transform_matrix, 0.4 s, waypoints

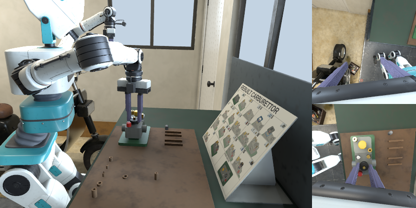R 406 -172 114, 0 0 -100, 88 -47 0, 35. L 336 414 318, 0 0 -100, 0 -100 0, 128. Base. Camera 293 -1062 455, 21 93 -29, 98 -22 2
right matrix: 0.468 0.884 0.003 0.406 0.884 -0.468 0.000 -0.172 0.002 0.002 -1.000 0.114; gripper: 0.035
left matrix: 1.000 0.000 0.000 0.336 0.000 -1.000 -0.001 0.414 0.000 0.001 -1.000 0.318; gripper: 0.128
base: 0.000 0.000 0.000

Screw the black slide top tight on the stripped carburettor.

right matrix: 0.916 0.400 -0.001 0.406 0.400 -0.916 0.001 -0.172 -0.001 -0.001 -1.000 0.114; gripper: 0.000
left matrix: 1.000 0.000 0.000 0.337 0.000 -1.000 -0.001 0.413 0.000 0.001 -1.000 0.318
